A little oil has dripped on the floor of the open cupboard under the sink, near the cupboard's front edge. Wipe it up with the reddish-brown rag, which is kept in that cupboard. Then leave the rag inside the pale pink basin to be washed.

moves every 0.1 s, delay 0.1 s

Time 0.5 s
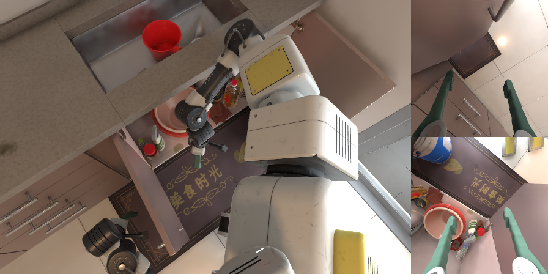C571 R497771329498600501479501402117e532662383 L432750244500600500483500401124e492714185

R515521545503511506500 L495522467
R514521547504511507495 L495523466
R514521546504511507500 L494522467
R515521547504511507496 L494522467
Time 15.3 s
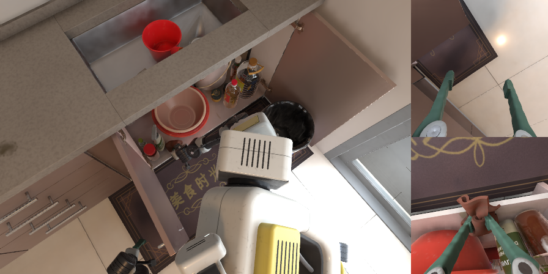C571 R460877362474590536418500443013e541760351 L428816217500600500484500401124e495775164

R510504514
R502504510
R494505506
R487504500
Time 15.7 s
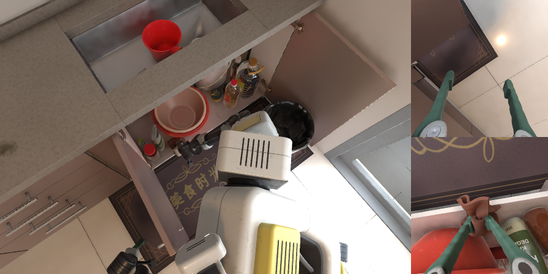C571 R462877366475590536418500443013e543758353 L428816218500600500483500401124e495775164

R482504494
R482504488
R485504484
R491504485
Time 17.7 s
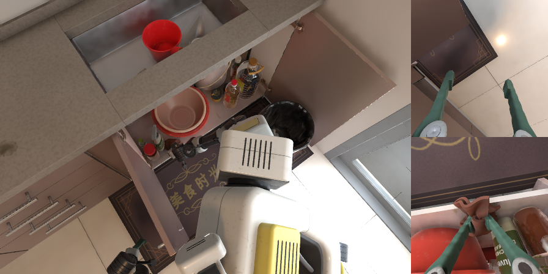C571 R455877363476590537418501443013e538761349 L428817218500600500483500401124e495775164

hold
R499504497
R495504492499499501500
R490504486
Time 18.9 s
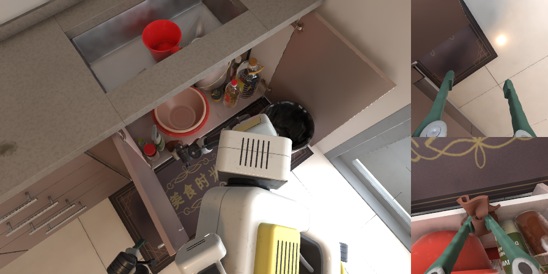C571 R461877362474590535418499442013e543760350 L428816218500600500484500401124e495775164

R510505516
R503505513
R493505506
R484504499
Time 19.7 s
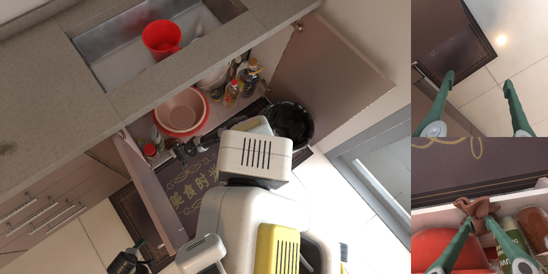C571 R455877363475590536418500443013e540761349 L428817218500600500483500401124e495775164

R493504483
R501504488
R512504494
R520505501
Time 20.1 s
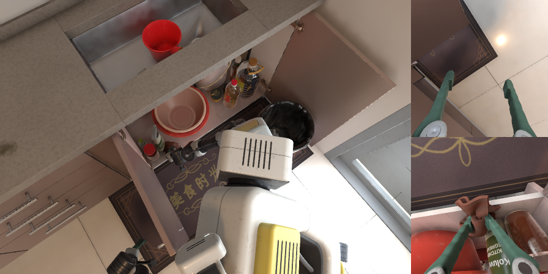C571 R452877358474590536418499442013e537763346 L428817218500600500483500401124e495775164

R525505509
R527505516
R525505519
R520505519
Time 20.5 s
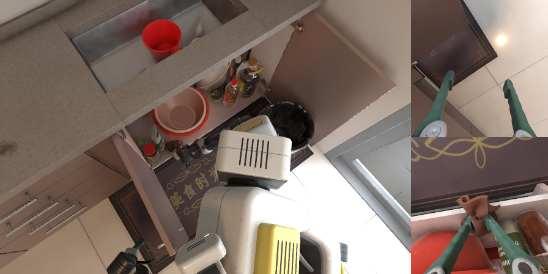C571 R461877362474590535418499442013e544761348 L428816218500600500484500401124e495775164

R511506516
R502505513
R492505506
R483504499
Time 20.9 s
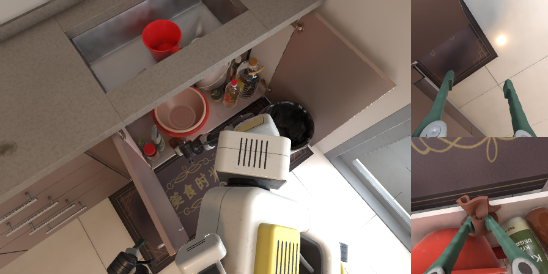C571 R464877367475590535418499442013e547759351 L428816218500600500483500401124e495775164

R476504491
R475503484
R478503480
R484504480
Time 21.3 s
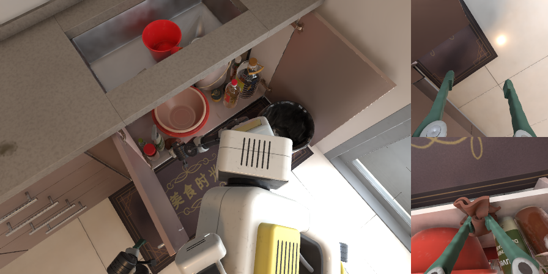C571 R455877363475590536418500442013e541762348 L428817218500600500483500401124e495775164

R493504484
R501504487
R511505495
R520505501
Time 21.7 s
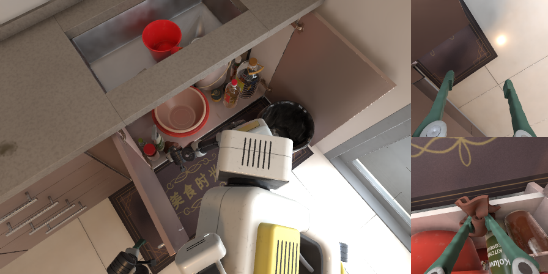C571 R452877358474590536418499443013e538764345 L428817218500600500483500401124e495775164

R526505509
R527505515
R520505513
R511505507
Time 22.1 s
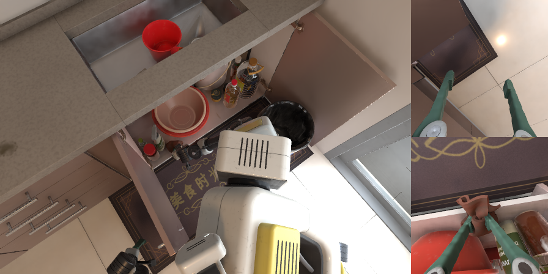C571 R461877362474590535418499442013e545762347 L428816217500600500484500401124e495775164

hold
hold
hold
R504505501
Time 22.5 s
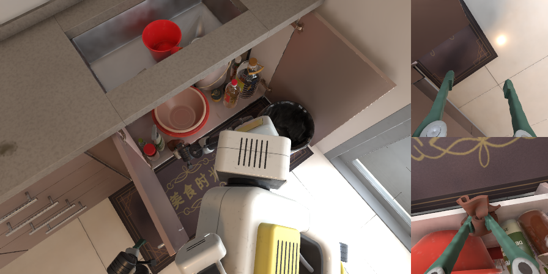C571 R462877362474590535418499442013e546761348 L428816218500600500483500401124e495775164

R504497497
R511492492
R516483486
R521472482
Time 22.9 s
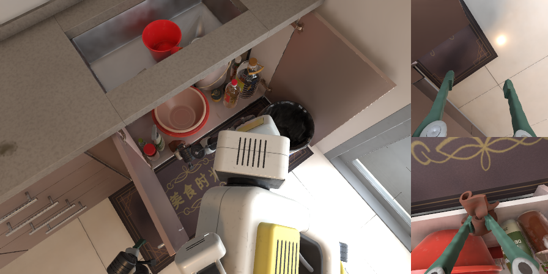C571 R465875360475590535418499442013e548760349 L428817218500600500483500401124e495775164

R523464483
R524461490e526476521
R524460501
R524461513501500500500
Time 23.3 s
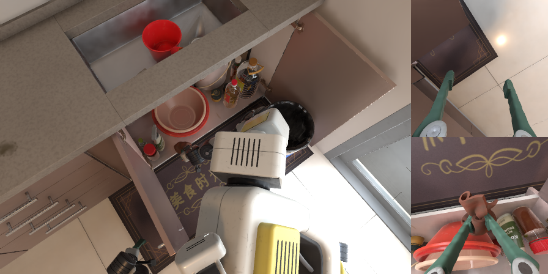C571 R475859354474590535418499442013e560753355 L428817218500600500483500401124e495775164

R523462520
R522463524501500501500e520462524
R522464526502500501500e515458526
R521464526e511455526
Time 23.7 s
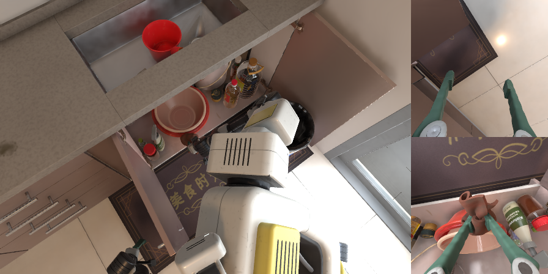C571 R485843362473589537418499442013e570738365 L428817218500600500483500401124e495775164

R519468523e508457523
R516474519501500500500e504462519
R510484512e501475512
R504493505e499490505
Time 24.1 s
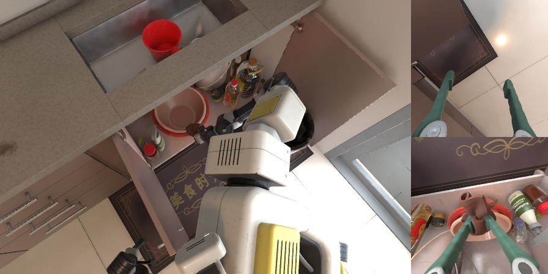C571 R492831371473589538419500442013e574719375 L428817218500600500484500401124e495775164

hold
hold
hold
hold
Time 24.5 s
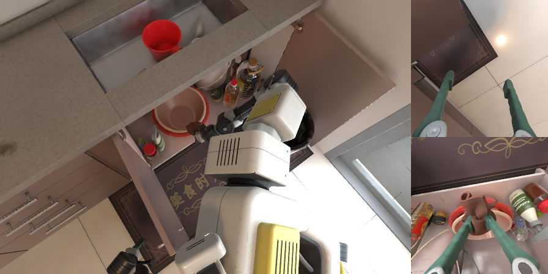C571 R493830372473588538418500442013e574717376 L428817218500600500483500401124e495775164

R493499511
R485498523
R477498534499500499500
R473497541
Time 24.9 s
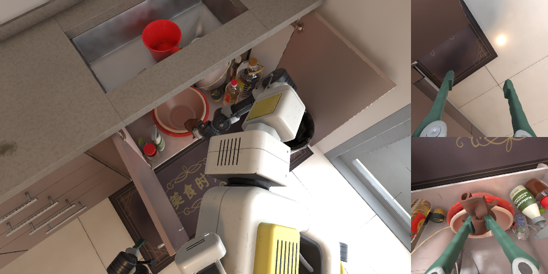C571 R489829378473588538419500442013e572717377 L428817218500600500483500401124e495775164

R471497545498501499500e478503507
R470499545e478505506
R470506544499500499500
R473515542498500498500
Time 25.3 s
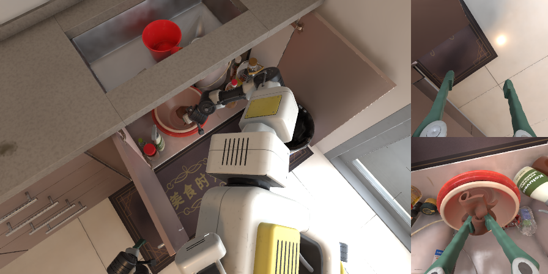C571 R476829398474589537418500442013e564718380 L428817218500600500483500401124e495775164

R478527535495500497500e476540485
R484536525493500495500e473549477
R490543515493500494500e467543478
R493544511493500495500
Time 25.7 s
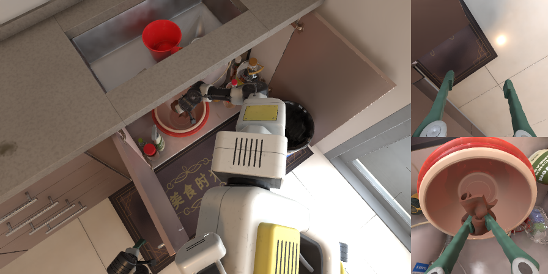C571 R467842411480594529418500442013e553734374 L428817218500600500484500401124e495775164

R495541508494501496500
R496536507495501496500
R497534506496500496500
R498533505497500497500
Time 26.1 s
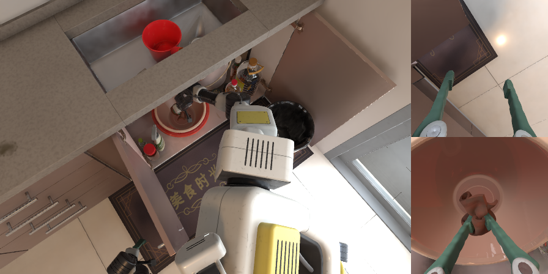C571 R465859415486597520418500443013e536744368 L428817218500600500484500401124e495775164

R499531503498500498500
R501524502
R501516501
hold
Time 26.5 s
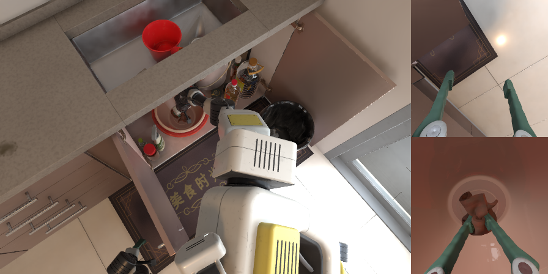C571 R465871416488598517418500442013e520748364 L428817218500600500483500401124e495775164

hold
hold
hold
hold
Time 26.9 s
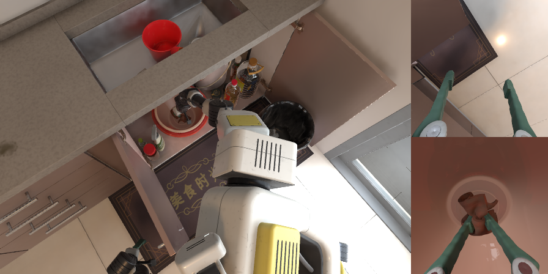C571 R465872416488598517418500442013e518748363 L428817218500600500483500401124e495775164

R500500500500500500540
R500499500500500500540
R500499500500500500540
R500498500500500500540
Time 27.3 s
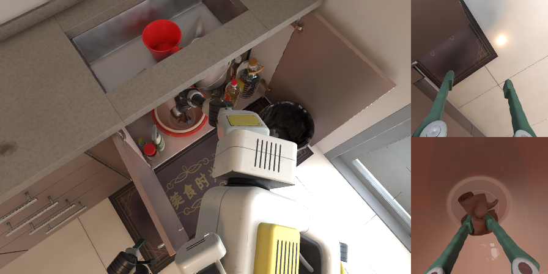C571 R465871416488598517418500442022e518748363 L428817218500600500483500401124e495775164

R500497500500500500540
R501495500500500500531
R501487498501500500500
R502478496502500501500
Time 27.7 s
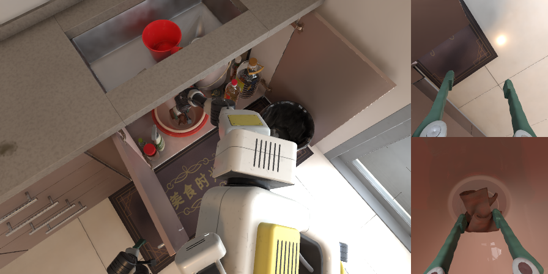C571 R465870416488598517418500442070e520748363 L428817218500600500483500401124e495775164

R504469495503500502500
R504463493503500503500
R505459492503500503500e539482515
R506456491503500503500e536477516
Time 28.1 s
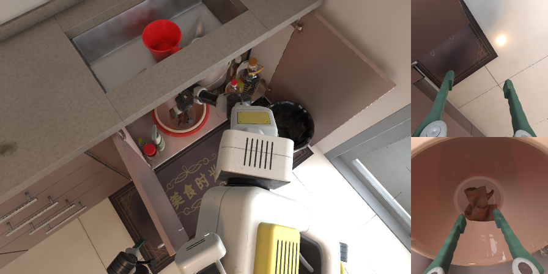C571 R467855413485596522418501443070e537745368 L428817218500600500484500401124e495775164

R509455488503500503500
R514457480504500503500
R519463473504500503500
R523472466503500503500
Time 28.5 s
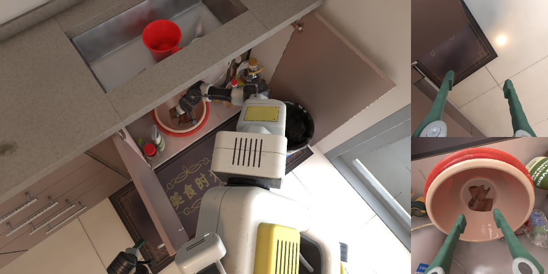C571 R471837406481594529418501443070e553735374 L428817218500600500483500401124e495775164

R527480462503500502500
R529487459502500502500
R530491459502500502500
R530493459503500502500
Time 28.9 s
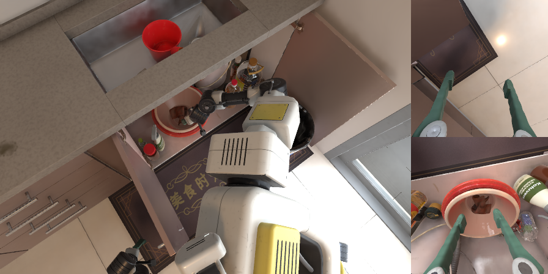C571 R483828389478592532418500442070e569726374 L428817218500600500483500401124e495775164

R529493460503500502500e530489489
R524494467
R517496477501500501500
R509499489
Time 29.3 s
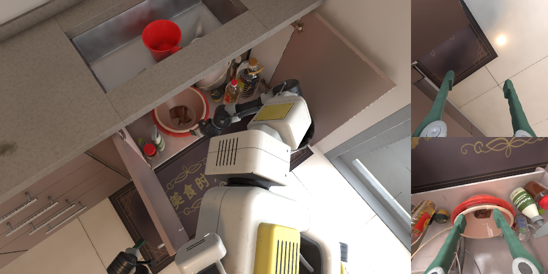C571 R494825374476590535418501442070e582722369 L428817218500600500484500401124e495775164

R503500497
hold
hold
hold
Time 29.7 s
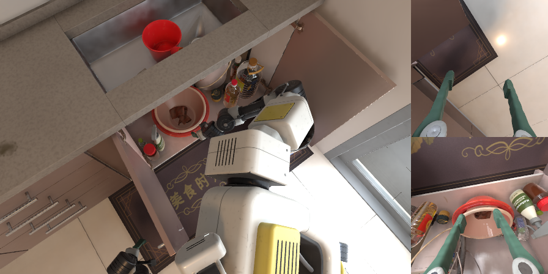C571 R495825372475590536418500442070e584721368 L428817218500600500483500401124e495775164

hold
hold
hold
hold
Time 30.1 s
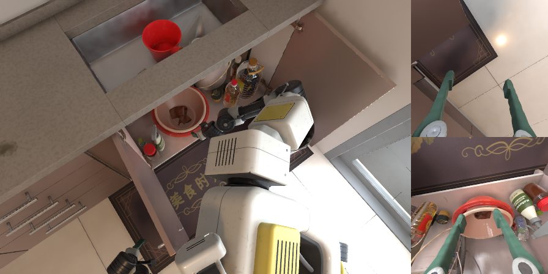C571 R495825372475590536418500442070e584721368 L428817218500600500483500401124e495775164

hold
hold
hold
hold
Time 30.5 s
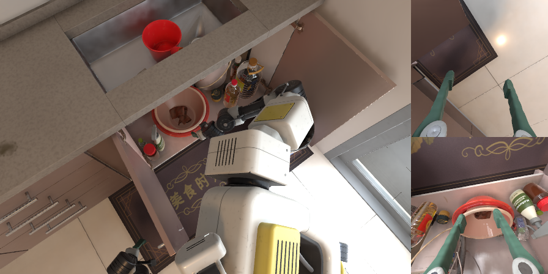C571 R495825372475590536418501442070e584721368 L428817218500600500483500401124e495775164

hold
hold
hold
hold
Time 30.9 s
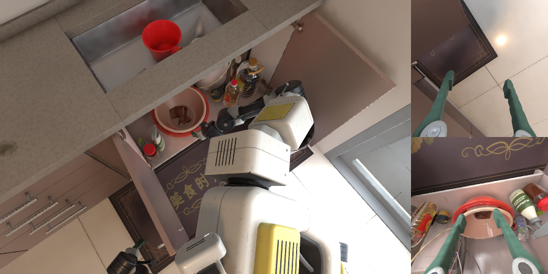C571 R495825372475590536418501442070e584721368 L428817218500600500483500401124e495775164

done
